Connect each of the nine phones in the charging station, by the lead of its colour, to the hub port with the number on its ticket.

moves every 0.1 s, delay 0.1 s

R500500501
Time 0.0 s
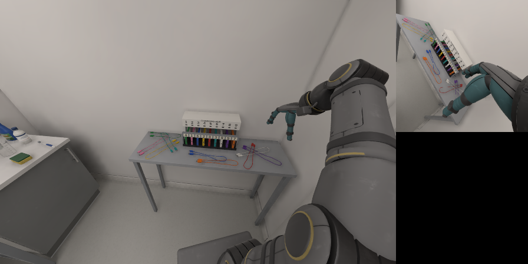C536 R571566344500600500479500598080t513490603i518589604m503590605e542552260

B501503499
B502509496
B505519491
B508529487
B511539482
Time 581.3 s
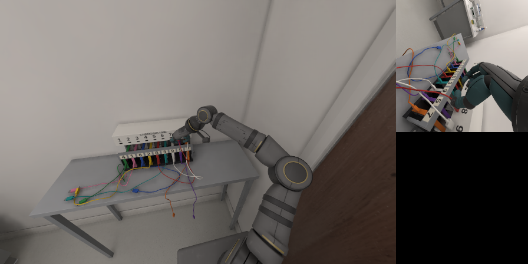C536 R480603370490591539402498480013t514521591i514557592m506537562e566580309

hold
hold
B499504500
B496516500
B491532500
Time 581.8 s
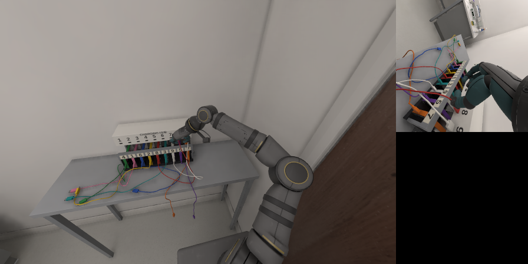C536 R480603369490592539402497480013t514521591i514557592m506537562e565581309

B489542501
B489541501
B493528501
hold
hold
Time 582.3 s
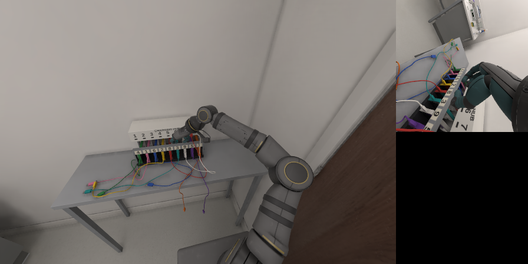C536 R480603370490591539402498480013t514521591i514557592m506537562e568580310

hold
hold
hold
hold
hold
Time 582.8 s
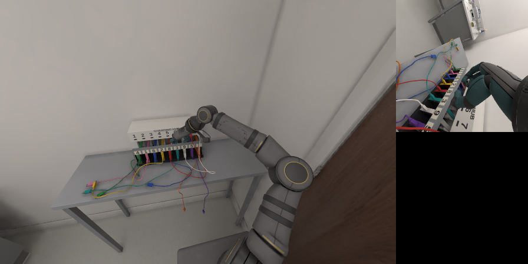C536 R480603369490592539402498480013t514521591i514557592m506537562e566580309

R503502496498501501500t500499500i500501500
R506504491495503502500
R511508483490507503500
R515511477486509505500
R519515470483512506500
R522517466481513507500
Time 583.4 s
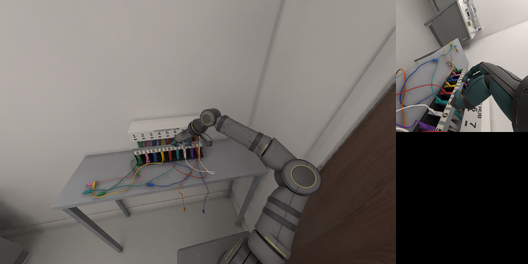C536 R484607363489595529401492489015t514520591i514558592m506537562e573581304

R524520465479514507500
R524522466479514507500
R525525470479514507500
R525529472479513507500
R525532476479513507500
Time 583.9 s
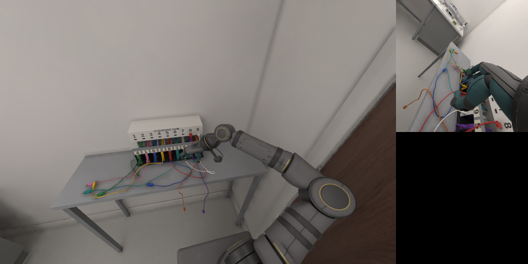C536 R494616347481598502403481514015t514520591i514558592m506537562e586586291

R526535477479513507500
R526536479479514507500
R526537478479514507500
R525538479479514507500
R525539481479513507500
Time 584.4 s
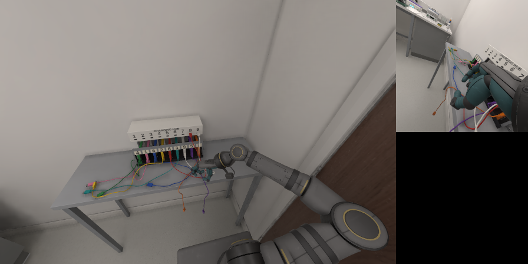C536 R505632336468592477411479541015t514520591i514558592m506537562e594595277

R524542484480513507500e510523475
R522546487481512506500
R520550491482512506500
R519554495482512505500
R519556498482512505500
